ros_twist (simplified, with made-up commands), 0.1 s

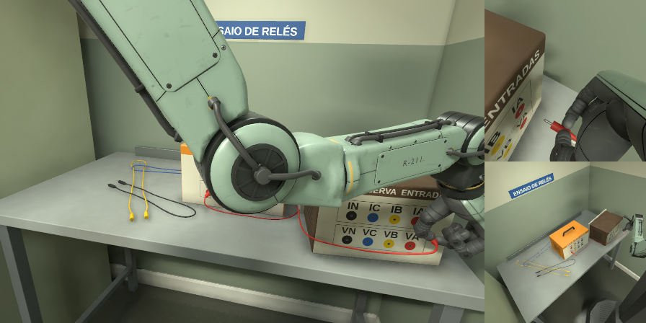R 733 -4 955, -6 40 -92, 83 -48 -27, 0, tips 25 43 128, 25 66 131, 8 54 76, -13 52 67. Base. Camera 173 -282 1271, 39 87 -31, 92 -40 4

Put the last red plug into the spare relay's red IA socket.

twist: {linear: {x: 0.014, y: 0.003, z: -0.001}, angular: {x: 0.00, y: 0.00, z: 0.00}}
gripper: {position: 0.000}
thumb: {thumb_x: 0.000, thumb_y: -0.016, thumb_z: 0.012}
index: {index_x: -0.002, index_y: 0.011, index_z: 0.010}
middle: {middle_x: 0.000, middle_y: 0.000, middle_z: 0.000}
ring: {ring_x: 0.000, ring_y: 0.000, ring_z: 0.000}
cmd_vel: {linear: {x: 0.000, y: 0.000}, angular: {z: 0.00}}
